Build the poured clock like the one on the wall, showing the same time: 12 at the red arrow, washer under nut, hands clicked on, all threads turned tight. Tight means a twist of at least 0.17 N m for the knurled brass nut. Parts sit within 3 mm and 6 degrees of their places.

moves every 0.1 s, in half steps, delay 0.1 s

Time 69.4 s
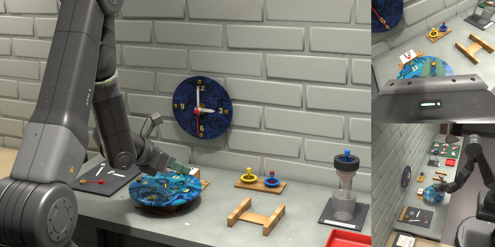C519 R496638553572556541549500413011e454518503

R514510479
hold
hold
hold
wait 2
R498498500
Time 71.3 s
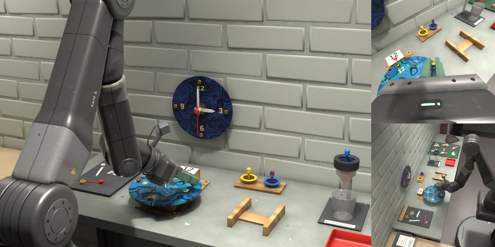C519 R499642548574557536544500410011e458521506

R498514498
R500510498
R500506498
R500504498
hold
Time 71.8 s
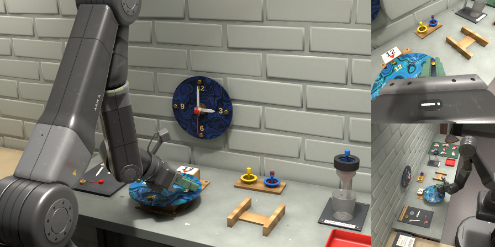C519 R499646548574556536544500410011e460524509

hold
hold
R500500498500500500508
hold
hold
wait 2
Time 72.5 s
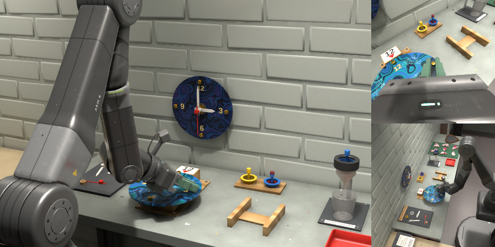C519 R499647548574557536544500410014e460524510

hold
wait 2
R498484498500500500527
R496470501
R479466519502494500500
R460470543504486499500
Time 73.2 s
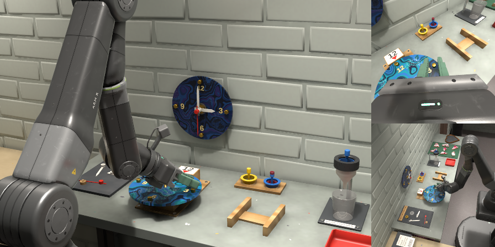C519 R499643548574557536544500410022e459522507

R442480566504480499500
R433492578502476500500
R429498581500474500500
R427498581500474502500
R427498581500476502500
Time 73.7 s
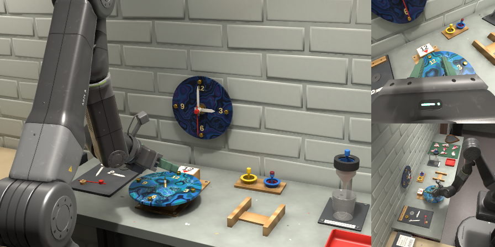C519 R481639569565556552562501422046e448520509

R429498581500476500500
R429500581500476500500
R429500581500476502500
R429502579500476502500
R431508578500478500500
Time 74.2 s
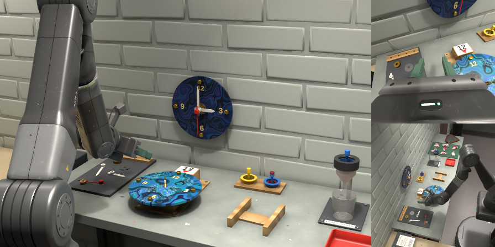C519 R461639592551556565578501438046e439524515

R434520575500482500500
R442534566500484500500
R462538541498488500500
R481534518496494501500
R495520505
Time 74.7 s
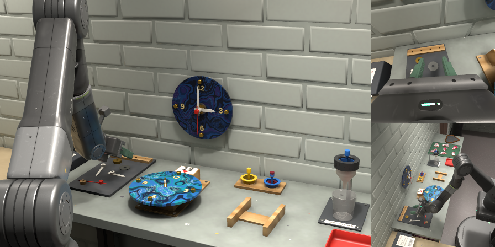C519 R447648609541558571586500449046e432533525

R500508498
hold
hold
R502498498
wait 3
R502498498
hold
R501498496
hold
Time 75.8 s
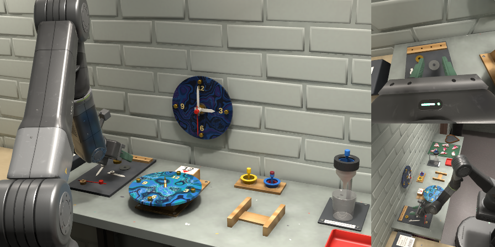C519 R446650609541558570586500450046e432535527

hold
hold
R505508503
R508520507
R506524507
R503522503
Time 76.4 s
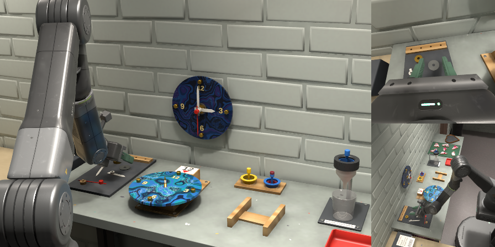C519 R447652610541558570586500450046e433537529

R502518500
R502514498
R502506498
hold
hold
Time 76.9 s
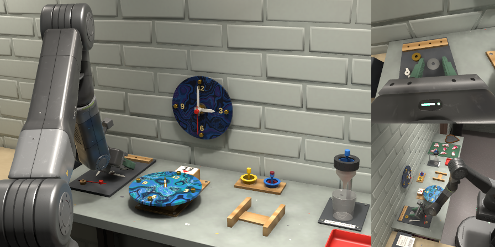C519 R448657611541558571586500450046e434540531

R500502498498500500484
hold
hold
hold
hold
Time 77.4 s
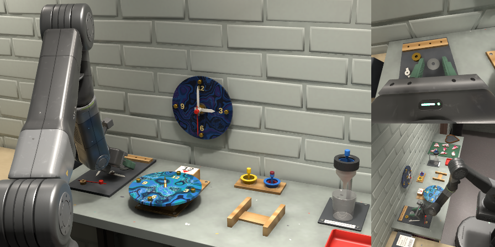C519 R448657611541558570586500450040e434540531

hold
hold
R500502498500500500497
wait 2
R502490498
R501474496
R504448491504502501500
R510428481508504500500
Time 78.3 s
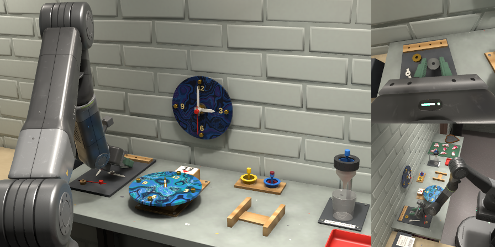C519 R448654611541558570586500450032e434539530

R525420462508508500500
R538424441506512501500
R548438426502516500500
R554454419500518500500
R557468414500518500500
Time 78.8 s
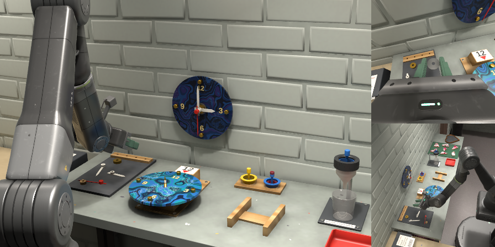C519 R456635599547554569581503442032e435523515

R560476409498520500500
R562482407496522501500
R561488405496524501500
R560494407496524501500
R557498412496522499500
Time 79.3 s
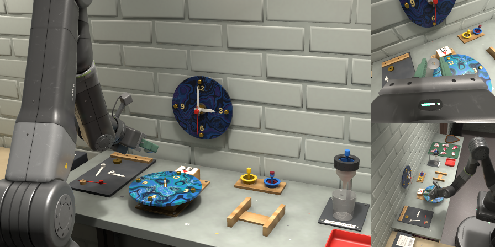C519 R472629574559556558569503427032e440514502

R546502431496516499500
R531504452496512501500
R515502476
R504500491
R500500498
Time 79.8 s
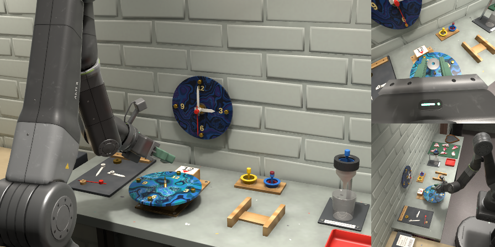C519 R483629558566558548558500419032e444511496

hold
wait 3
R498500500
hold
hold
hold
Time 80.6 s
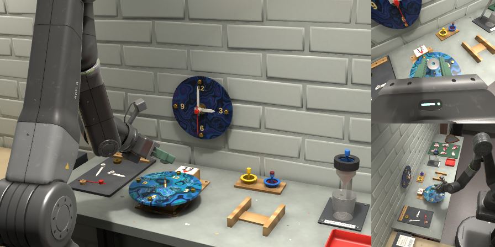C519 R482630558566558548558500419032e444511496

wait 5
R497508497
R494520493
R492528491
R492530491
R495532495
R498532498
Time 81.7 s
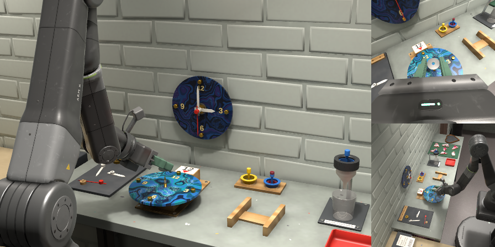C519 R481635557566558548558500419032e446515502

R500532498
R500530498
R502524498
R500518498
R500514498
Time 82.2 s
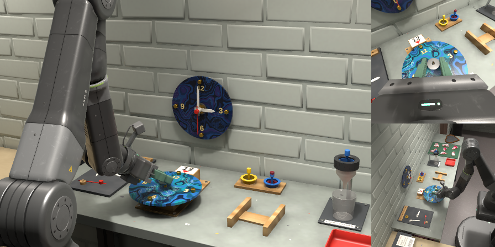C519 R481644557566558548558500419032e449521510

R500512498
R500508498
hold
hold
hold
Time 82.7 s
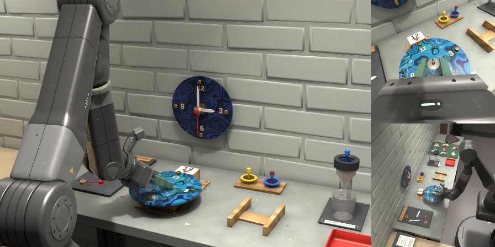C519 R481647557566558548558500419032e450524513

R500498498500500500509
hold
hold
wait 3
R500486498
R500468500502502500500
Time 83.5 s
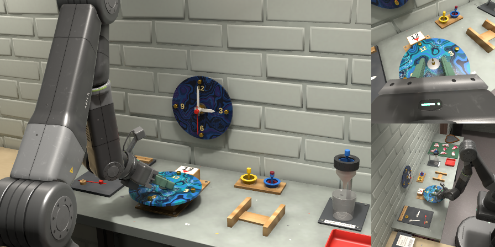C519 R481647557566558548558500419041e450524513

R493446508510510500500
R484432520521518502500
R467432548532528505500
R454444571539538510500
R445462586542546515500
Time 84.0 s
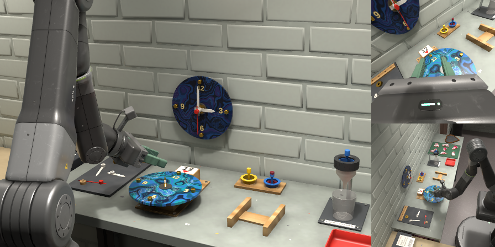C519 R476631565572552546543518412041e439516506

R445478586543554521500
R447490579543560530500
R450498572542562536500
R453502567541564540500
R456504563538562545500
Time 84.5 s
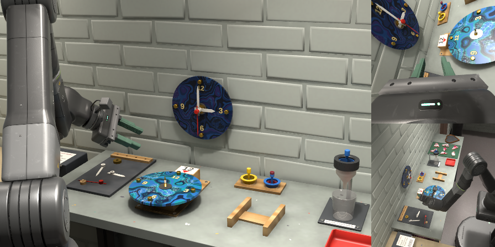C519 R461627588578557525484557420041e420523515

R460506560535560548500
R461510557531560549500
R461514557527556551500
R462520559524554554500
R464528559520552555500
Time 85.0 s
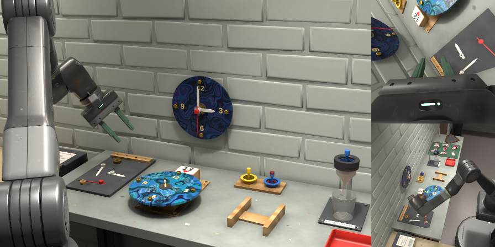C519 R449631605553585507422552466041e417531523

R463540557514550556500
R466560550508546556500
R472572543503542553500
R483564524500530539500
R493546508499518523500
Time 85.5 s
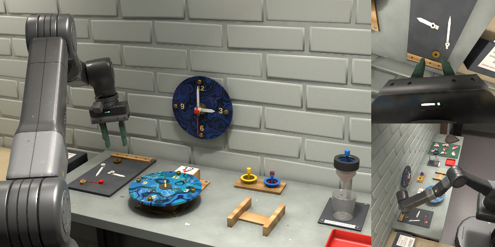C519 R440646620507600501401507511041e423546535

R498524498498508511500
hold
R502500498
hold
hold
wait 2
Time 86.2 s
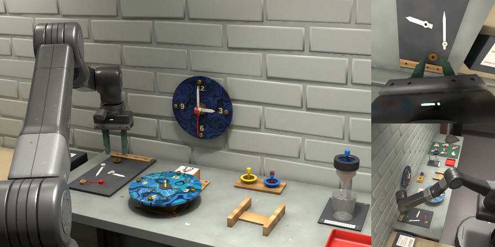C519 R440651620500600500401500516041e426551539

hold
R501496496
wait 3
R502510498
R502520498
R502524498
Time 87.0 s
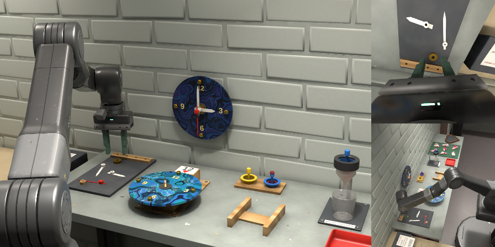C519 R440652620500600500401500516041e426551539

R501520496
R501516496
R500512498
R500508498
hold
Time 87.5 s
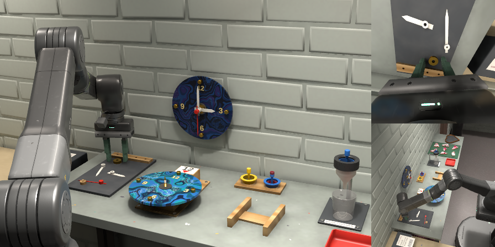C519 R440658620500600500401500516041e426554540

hold
R502496498
hold
hold
R502498498500500500479
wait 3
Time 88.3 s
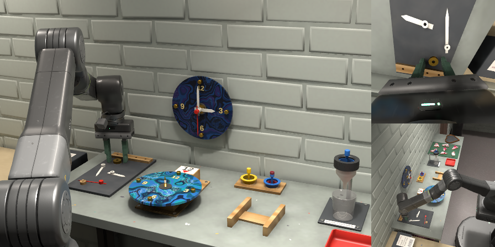C519 R440658620500600499401500516041e426554540

hold
hold
R500498498502500500495
hold
hold
hold
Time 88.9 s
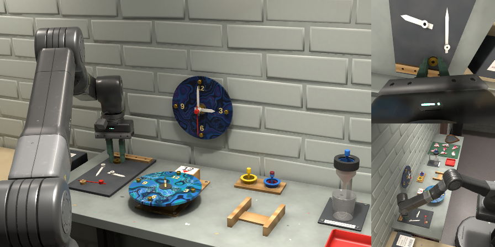C519 R440658620501600500401501516024e426554540

R502486498
R501472496500496502500
R506450489502482502500
R512436479506462499500
R524432458506440499500
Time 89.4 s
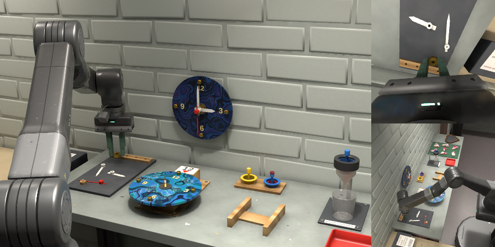C519 R441650619500600502400500505024e426550538

R534438438502424498500
R540452430502416498500
R540468430499414496500
R539480432499414496500
R537486435499414496500
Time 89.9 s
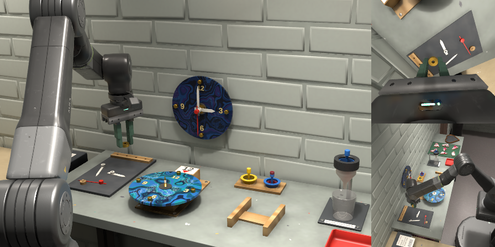C519 R450638602500600504424502436024e431532524

R535490435499414496500
R535492435499414496500
R535494435497414497500
R537496435497414497500
R537498435500414498500
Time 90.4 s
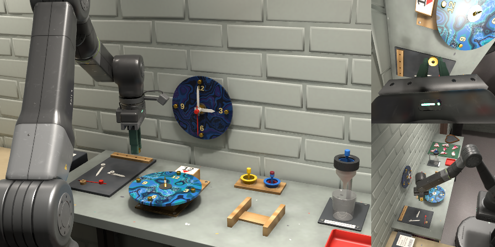C519 R459636586500600503488503401024e436522514

R539498432500416498500
R540498428499418496500
R543498423499420496500
R546500419498426498500
R544502419496436499500
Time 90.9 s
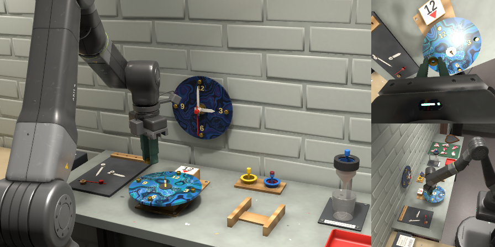C519 R470636567501600503563502422024e441515503

R534506438496456499500
R522510458496474501500
R510508479
hold
hold
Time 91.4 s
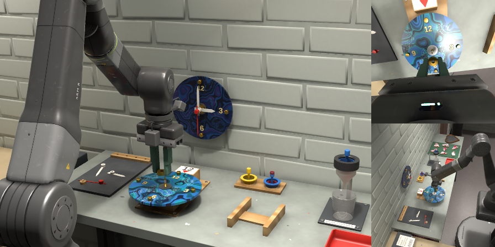C519 R478638553500600500586500450024e445512498

hold
R500498498
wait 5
R506500511
R511504522
R508508517
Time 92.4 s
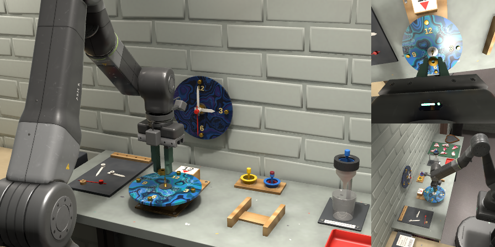C519 R479638555500600500586500449024e445513499

R503510503
R500516498
R500524498
R500526498
R500522498
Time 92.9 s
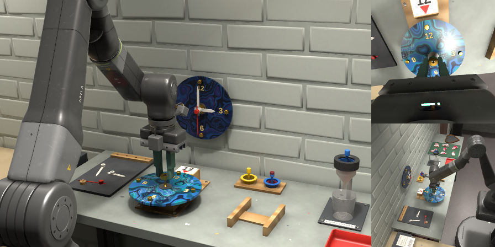C519 R480643556500600500586500449024e447516503

R500516498
R500514498
R500508498
hold
hold
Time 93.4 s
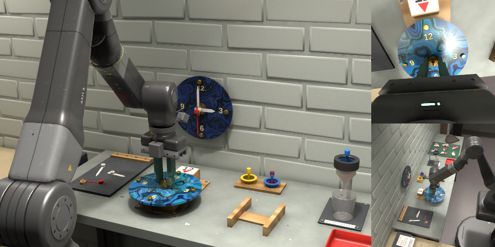C519 R480647556500600500586500449024e448518506

R500500498500542500500
R500500498500586500500
R499500496500600500500
R499500496500600500500
R500500498500600500500
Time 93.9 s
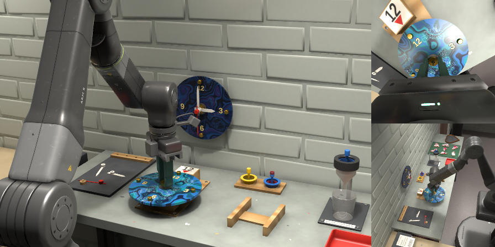C519 R480647556500600500550500413024e448518506

R500500498500600500500
R500500498500600500500
R500500498500602500500
R500500498500602500500
R498500498500600500500
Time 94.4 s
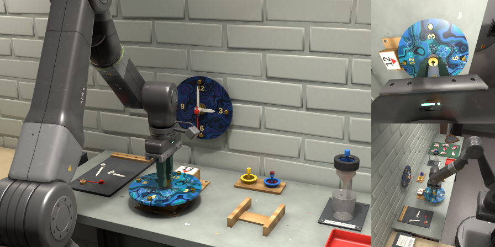C519 R480647556500600500457500410024e448518506

R498500498500600500500
R498500498500602500500
R498500498500602500500
R500500498500600500500
R500500498500600500500
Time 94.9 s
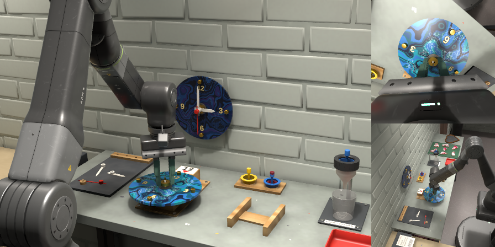C519 R480647556500600500400500494024e447517505

R500500500500602500500
R500500500500602500500
R500500500502600500500
R498500500502600500500
R498500500500602500500
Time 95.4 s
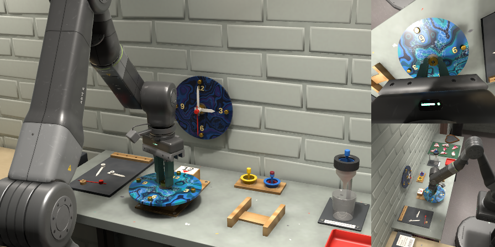C519 R480647556500600500439500579024e447518506

R500500500500602500500
R500500500502600500500
R500500500502600500500
R500500500500602500500
R500500498500602500500
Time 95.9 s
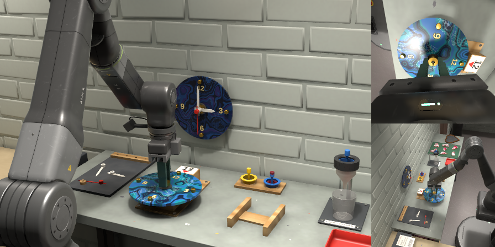C519 R479647556500600500531500595024e447518506

R500500498502600500500
R500500498500600500500
R500500498500602500500
R500500498500602500500
R500500498500594500500
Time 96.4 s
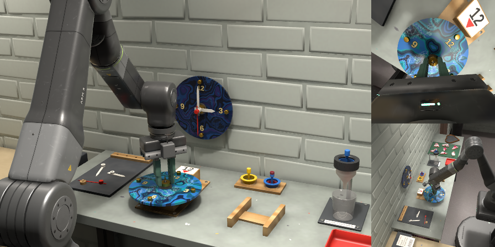C519 R480647556500600500596500528024e447518506

R500500498500558500500
hold
R500500498
hold
R500500498500500500510
R500500498500500500508
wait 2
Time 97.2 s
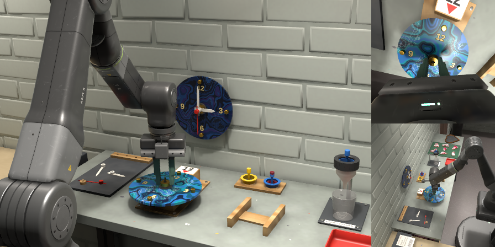C519 R480647556500600500600500493024e448518506

hold
hold
R500498498500494500500
R500498498500458500500
R500496498502418500500
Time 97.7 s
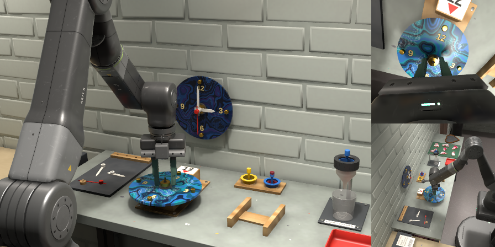C519 R480647556500600500600500495032e448518506

R498496498502402500500
R498496498500400500500
R500498498500398500500
R500498498500398500500
R499498496500400500500
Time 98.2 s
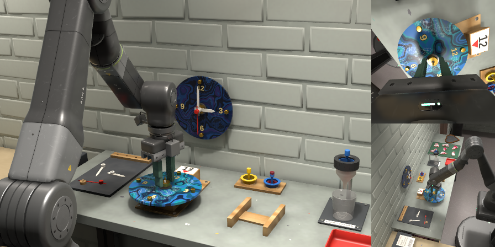C519 R480647556500600500559500581032e447517506

R500498498500400500500
R500500498500398500500
R500500498500398500500
R499498496500400500500
R499498496500400500500
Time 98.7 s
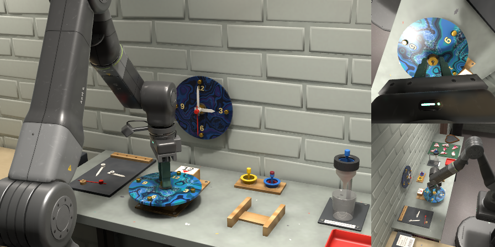C519 R479647556500600500476500597032e447517505

R502498498500398500500
R502500498500398500500
R500500498500400500500
R500498498500400500500
R500498498500398500500
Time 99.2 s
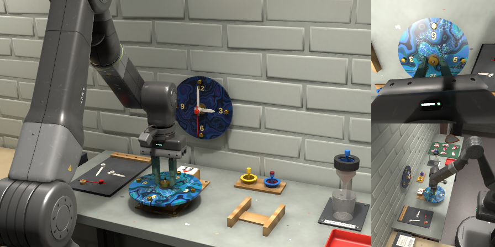C519 R480647556500600500403500526032e448517505

R502498498500398500500
R502500500500400500500
R500500500502400500500
R500498498502398500500
R500498498500398500500
